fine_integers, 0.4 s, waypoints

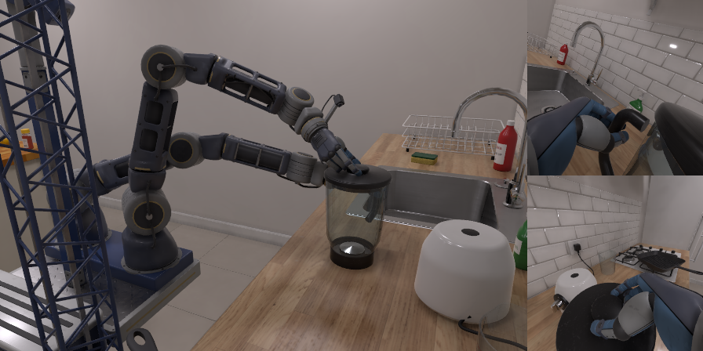R 325 -650 229, 20 -71 -67, -97 -26 -1, 32, tips 14 7 104, 14 66 105, 5 38 53, -8 36 47. L 428 -691 139, -53 -81 -26, -84 54 0, 2, tips 12 -31 104, 18 -45 104, 3 -46 104, -11 -51 103. Camera -488 -830 491, 85 43 -32, 44 -90 -2
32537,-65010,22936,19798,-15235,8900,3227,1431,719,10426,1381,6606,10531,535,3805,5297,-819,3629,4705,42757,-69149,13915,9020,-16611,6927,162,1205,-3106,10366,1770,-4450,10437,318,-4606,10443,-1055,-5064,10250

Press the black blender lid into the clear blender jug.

32402,-65061,23182,19778,-15274,8883,4848,1377,-370,10430,1365,7853,10535,535,3655,5797,-819,3479,5155,42771,-69118,13951,9024,-16613,6927,0,1243,-3631,10171,1712,-4213,10344,329,-4443,10365,-1019,-4887,10198
